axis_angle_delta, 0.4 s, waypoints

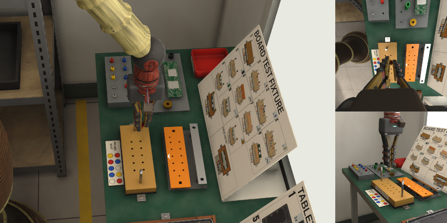R 512 -247 131, -1 1 -100, 86 -51 -2, 9. Camera -51 -949 1386, 41 44 -80, 79 -61 7

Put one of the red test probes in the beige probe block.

position: -0.1 0.1 -5.1; rotation: -0.40 -0.51 0.77 0.6; gripper: 0.0
